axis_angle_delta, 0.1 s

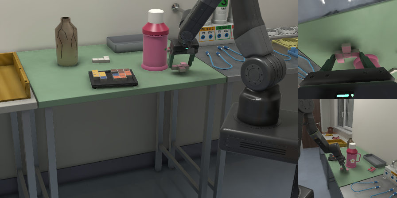R 429 -271 43, 22 -32 -92, 82 58 0, 77. Base. Camera -55 1511 680, 30 -87 -40, -94 -34 2

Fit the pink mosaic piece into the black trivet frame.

position: 0.7 1.1 2.1; rotation: 0.01 0.01 1.00 3.8; gripper: 6.5
base: 0.0 0.0 0.0
